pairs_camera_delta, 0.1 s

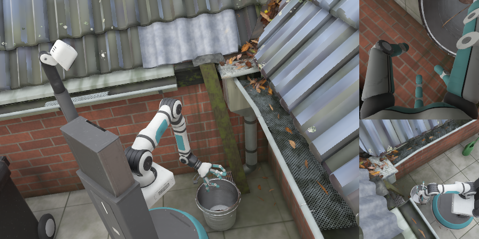R 248 372 1775, 83 56 -5, 43 -58 69, 80, tips 0 -48 147, 113 -37 129, 28 39 147, -28 39 147, -113 -36 129. Camera 1756, -16 -80 -58

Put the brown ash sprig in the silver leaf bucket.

done
